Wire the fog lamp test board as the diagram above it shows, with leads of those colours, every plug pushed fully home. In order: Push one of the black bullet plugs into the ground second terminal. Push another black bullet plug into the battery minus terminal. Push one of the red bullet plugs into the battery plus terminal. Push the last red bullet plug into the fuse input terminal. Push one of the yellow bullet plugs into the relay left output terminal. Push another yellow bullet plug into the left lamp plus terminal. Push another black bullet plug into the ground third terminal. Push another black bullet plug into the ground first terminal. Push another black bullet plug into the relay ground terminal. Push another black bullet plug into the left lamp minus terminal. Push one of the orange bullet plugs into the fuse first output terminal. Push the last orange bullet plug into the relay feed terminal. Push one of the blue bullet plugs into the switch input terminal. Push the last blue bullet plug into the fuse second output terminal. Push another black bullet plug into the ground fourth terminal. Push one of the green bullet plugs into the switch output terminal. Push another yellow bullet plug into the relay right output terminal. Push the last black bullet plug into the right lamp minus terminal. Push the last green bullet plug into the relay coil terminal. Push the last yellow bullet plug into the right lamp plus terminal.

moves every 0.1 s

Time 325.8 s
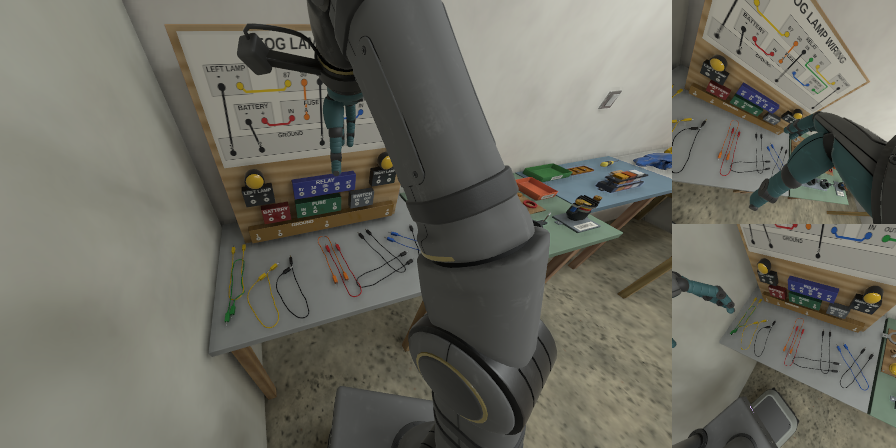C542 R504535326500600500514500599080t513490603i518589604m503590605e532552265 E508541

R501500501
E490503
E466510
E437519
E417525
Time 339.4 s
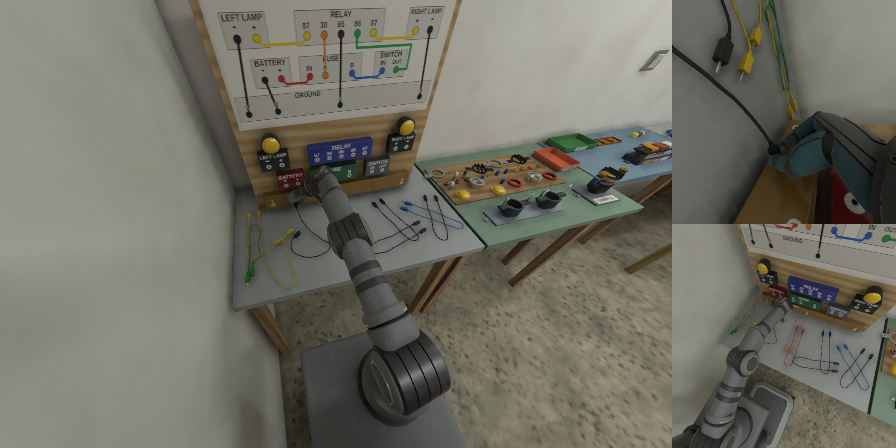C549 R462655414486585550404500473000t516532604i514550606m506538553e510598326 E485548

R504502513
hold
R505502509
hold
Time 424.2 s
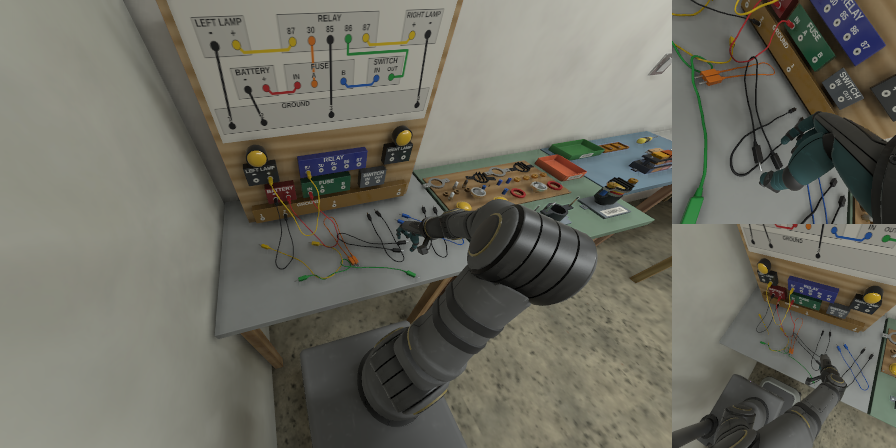C549 R559649359505600503451500587031t513509605i513569606m506537562e552551281 E485548

R493499501508514483500
R494500501506512486500
R496500500504510489500
R496504499502508491500e503500494
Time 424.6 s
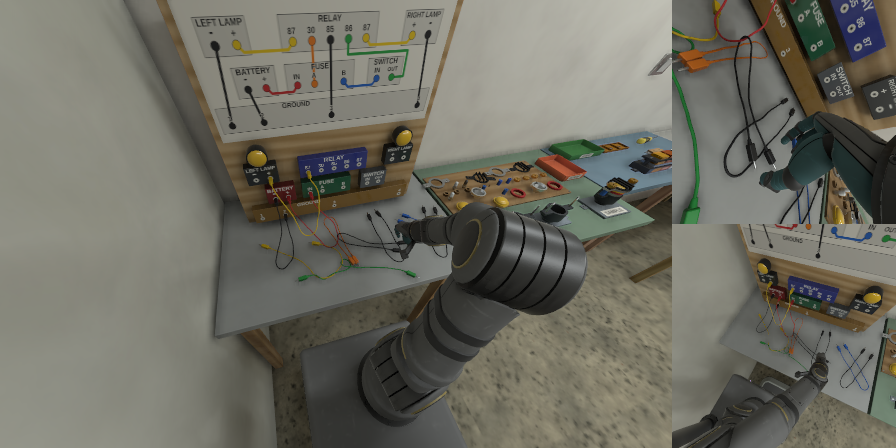C549 R557648360522597509464500593031t513509605i513569606m506537562e545548277 E485548

R496503499502507492500e525505489
R495501500503509489500e543511487
R494497503505511485500e542513492
R492495505506514482500e528511504
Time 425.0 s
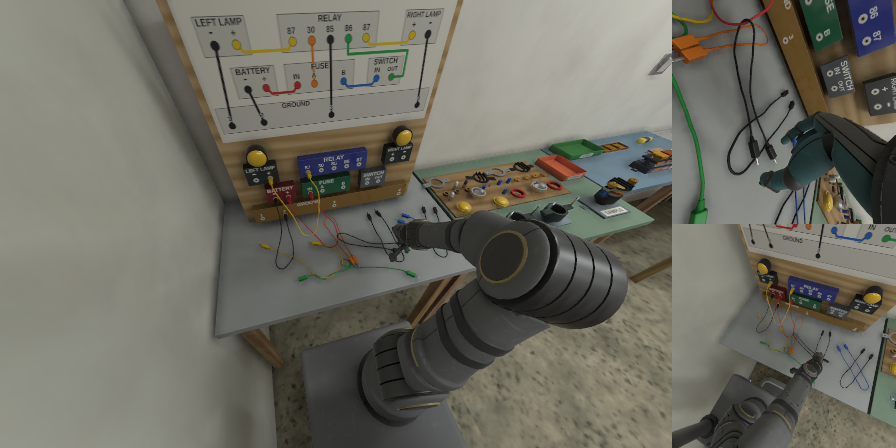C549 R556650359534594508473502596031t513509605i513569606m506537562e555550274 E485548

R490497505506515481500e513509518
R490501504505516480500e504509530
R490504504503516480500e502512540
R491509503502517481500
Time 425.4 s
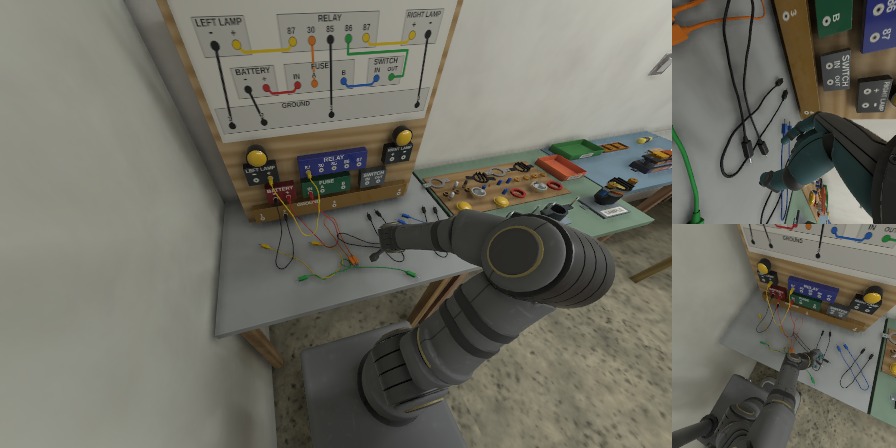C549 R554649360554584505490500600031t513509605i513569606m506537562e558553282 E485548

R492515503501517482500
R493519501500515485500
R494520500499511489500
R496515499499507493500
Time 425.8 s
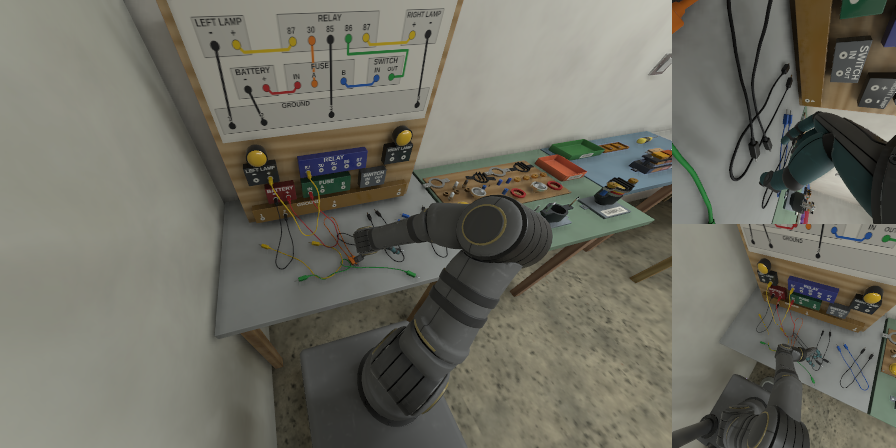C549 R552654361567574495507500600031t513509605i513569606m506537562e559561297 E485548

hold
hold
hold
hold
hold
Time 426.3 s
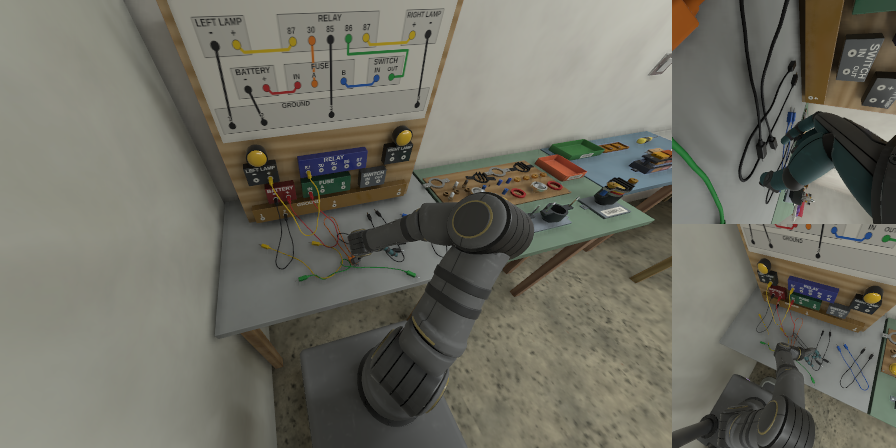C549 R552656360570572493510500600031t513509605i513569606m506537562e558563301 E485548

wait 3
R500501501
hold
hold
R500500500
hold
Rt500502500i500499500
R502501502t500506500i500495500
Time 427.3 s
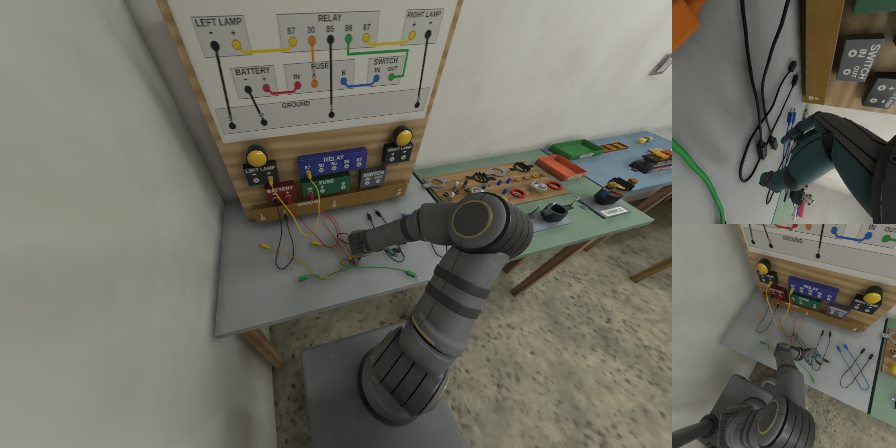C549 R552656360569572493510500600030t513510605i513569606m506537562e558564301 E485548

R504503504
R506507506t500505500i500495500
R507511507t500505500i500495500
R506514506i500495500
